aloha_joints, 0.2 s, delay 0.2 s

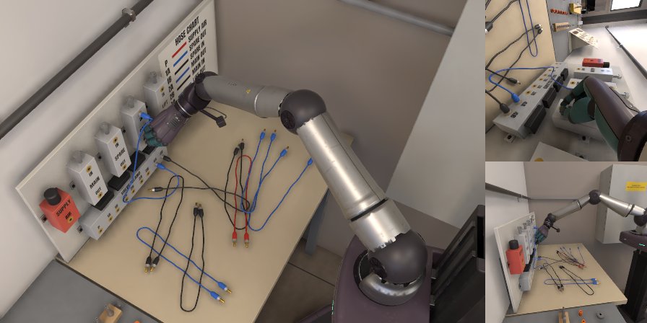R joints 40 68 12 47 -129 -63 17, 730 -268 196, 72 -5 -70, 7 100 1, 0, tips 15 40 123, 17 52 126, 7 44 68, -10 41 60, -21 40 55. Torso joints 791. Base. Camera 245 507 1280, 16 -57 -80, -96 -27 0
[0.701, 1.188, 0.206, 0.829, -2.245, -1.104, 0.302, 0.00, 0.015, 0.040, 0.123, 0.017, 0.052, 0.126, 0.007, 0.044, 0.068, -0.010, 0.041, 0.060, -0.021, 0.040, 0.055, 0.791, 0.000, 0.000, 0.000]

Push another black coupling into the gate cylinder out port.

[0.699, 1.189, 0.204, 0.824, -2.247, -1.106, 0.308, 0.00, 0.015, 0.044, 0.122, 0.017, 0.048, 0.125, 0.007, 0.044, 0.069, -0.010, 0.041, 0.060, -0.021, 0.040, 0.055, 0.791, 0.000, 0.000, 0.000]
